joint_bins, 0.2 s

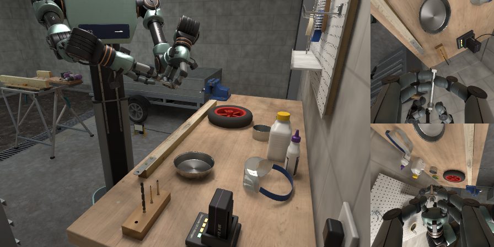R joints 56 -12 43 54 -91 170, 642 92 1226, -9 87 -48, -92 -26 -30, 19, tips 0 -19 145, 12 18 146, -12 17 146. L joints 33 2 94 28 -99 -158, 637 152 1186, 40 -43 -81, 91 28 30, 0, tips 0 11 129, 12 -6 130, -12 -7 130. Torso joints 918. Camera 1409 -112 1390, -86 35 -38, 38 93 0

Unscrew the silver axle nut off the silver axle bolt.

129 128 126 128 128 127 27 128 131 128 128 125 128 128 125 128 128 128 128 128 128 128 1 128 128 128 128 128 128 128 128 128 128
